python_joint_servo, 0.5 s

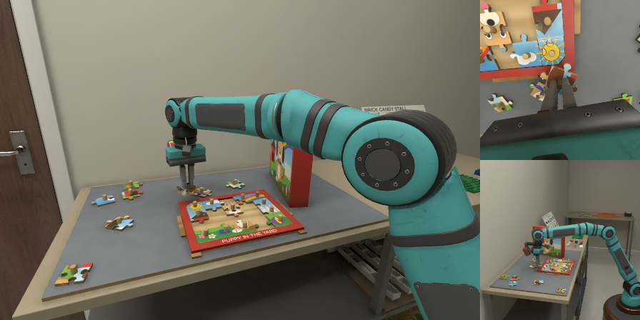R joints -44 25 69 0 85 17, 667 590 76, 0 0 -100, -46 89 0, 10. Camera -70 429 400, 95 0 -31, 0 -100 1
arm.servo_j([-0.773, 0.435, 1.209, -0.004, 1.490, 0.291])
arm.gripper.move(0.010)

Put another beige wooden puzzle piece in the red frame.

arm.servo_j([-0.754, 0.235, 1.516, -0.003, 1.390, -0.216])
arm.gripper.move(0.000)
